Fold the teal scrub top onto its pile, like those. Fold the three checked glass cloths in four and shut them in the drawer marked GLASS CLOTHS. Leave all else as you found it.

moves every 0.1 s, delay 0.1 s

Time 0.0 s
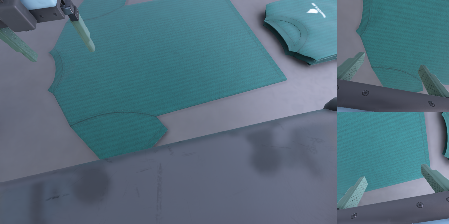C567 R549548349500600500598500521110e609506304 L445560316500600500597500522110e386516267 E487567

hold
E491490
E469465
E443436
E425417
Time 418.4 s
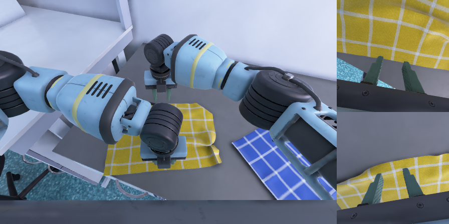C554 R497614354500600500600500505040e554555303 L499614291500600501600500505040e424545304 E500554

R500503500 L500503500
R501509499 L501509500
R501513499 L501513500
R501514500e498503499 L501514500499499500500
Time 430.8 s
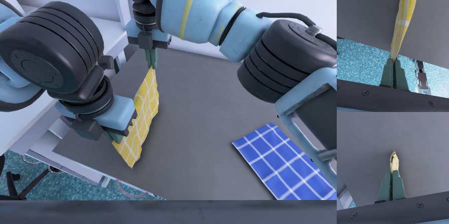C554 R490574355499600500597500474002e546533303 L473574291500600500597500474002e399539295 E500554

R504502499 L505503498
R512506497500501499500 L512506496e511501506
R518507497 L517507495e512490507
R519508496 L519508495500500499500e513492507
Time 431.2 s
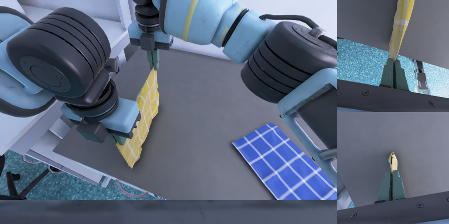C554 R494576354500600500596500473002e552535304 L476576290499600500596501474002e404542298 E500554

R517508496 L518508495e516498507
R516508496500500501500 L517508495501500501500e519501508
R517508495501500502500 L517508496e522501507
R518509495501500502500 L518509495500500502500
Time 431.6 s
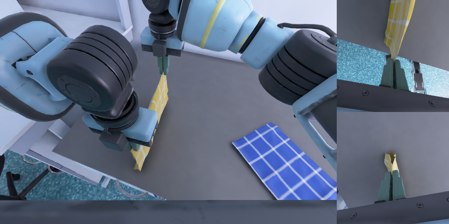C554 R502579352499600500596501473002e563539305 L484580288499600501597501474002e412541301 E500554

R518509495500500502500 L517509495500501502500
R516509496500500503500 L516509496501501502500
R515510496500500503500 L516510496501500502500
R515510496500500503500e523506497 L515511495501500503500
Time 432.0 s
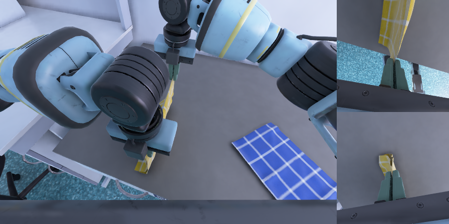C554 R509584350495600501596505474002e573544305 L491584286496600502596505473002e422543304 E500554

R515511496501501503500 L514511496501500503500
R515512496501501503500 L514512496501500503500
R514513496500500503500 L514513496501500502500
R513514497500500503500 L514514496501500502500
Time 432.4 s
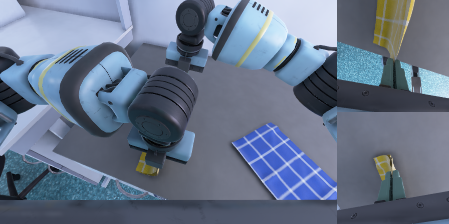C554 R516589348491600503596509473002e583548303 L498589284491600503596510474002e431545305 E500554

R513514497501500503500 L513514496500500503500
R513514496501500503500 L513514497501500503500
R513514497501500503500 L513514497501500503500
R513514497501500503500 L513514496501500503500
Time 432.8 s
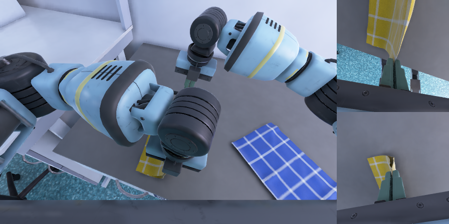C554 R521594347487599504595513473002e589551301 L503595283487599504596513474002e437547305 E500554

R513514497501500503500 L513514496501500503500
R513515496501500503500 L513514496501501503500
R513515496500500503500 L512514497501501503500
R512514497500500503500 L512514497501500503500
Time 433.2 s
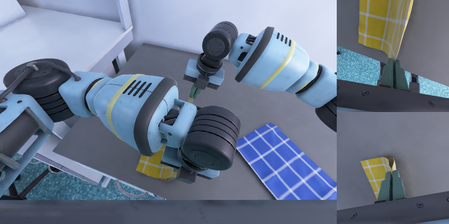C554 R526601346483598505595518474002e596556297 L509601281482598505595518474002e446550304 E500554

R512514497501500504500 L512515497501500503500
R512514497501500504500 L513514496501500503500
R513515497501500503500 L513514496501500503500
R512515497501500503500 L512514497501500503500
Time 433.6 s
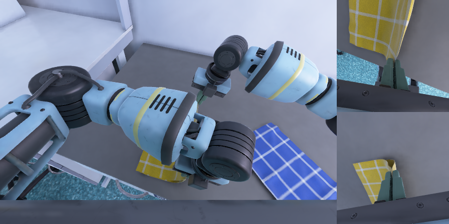C554 R533608344477597506594524474002e605561291 L515608279477597507594524474002e457553302 E500554

R512515497501500504500e514505489 L511515497501500503500e518499496
R512514497501500504500 L512515497501500503500e518496496
R512515497501500503500 L512515497501500503500e518501494
R511516497501500503500 L511515496501500503500
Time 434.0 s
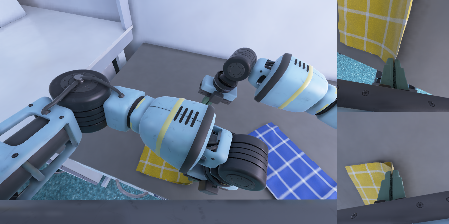C554 R538615343472596508592529475002e611564286 L520615278472596508592529475002e465554300 E500554

R511515497501500503500 L511515496501500503500
R512515497501500504500 L512515497501500503500e514519490
R508511498 L509511498e509519491
hold
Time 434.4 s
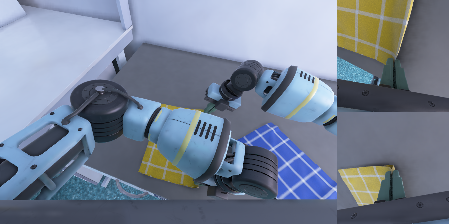C554 R543621341468594509591534475002e615567282 L525621276468594509591534475002e471560296 E500554

R500500500
hold
L500500500500500501500
hold
